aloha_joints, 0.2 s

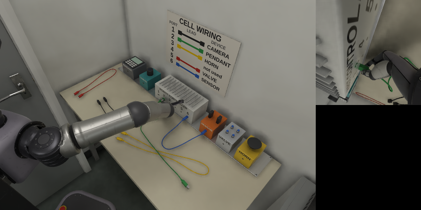R joints 98 46 25 62 39 -28 71, 646 -319 47, 87 50 -5, -7 1 -100, 1, tips 10 31 104, 13 50 107, 5 38 53, -8 36 47. Torso joints 769. Base. Camera -157 -594 905, 65 24 -72, 34 -94 -1
[1.716, 0.802, 0.445, 1.078, 0.683, -0.493, 1.245, 0.01, 0.010, 0.031, 0.104, 0.013, 0.050, 0.107, 0.005, 0.038, 0.053, -0.008, 0.036, 0.047, 0.769, 0.000, 0.000, 0.000]

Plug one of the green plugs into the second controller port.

[1.717, 0.804, 0.449, 1.083, 0.684, -0.489, 1.240, 0.04, 0.009, 0.029, 0.104, 0.013, 0.053, 0.107, 0.005, 0.038, 0.053, -0.008, 0.036, 0.047, 0.769, 0.000, 0.000, 0.000]
